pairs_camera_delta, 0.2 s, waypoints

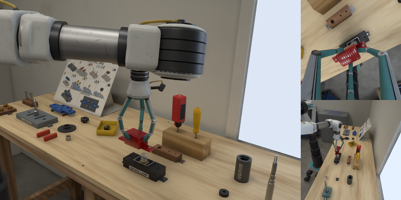R -42 124 977, -4 95 32, -17 31 -93, 52, tips 0 -33 199, 26 16 198, -29 16 199. Base. Camera 567, 2 -95 -32

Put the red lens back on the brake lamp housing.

position x=+28 y=+31 z=-4 rotation rx=-0.1 ry=+0.1 rz=-0.2 grip=-15 thumb thumb_x=+0 thumb_y=+13 thumb_z=-2 index index_x=-13 index_y=-7 index_z=-4 middle middle_x=+17 middle_y=-12 middle_z=-5 | base forward=+0 left=+0 turn_left=+0.0
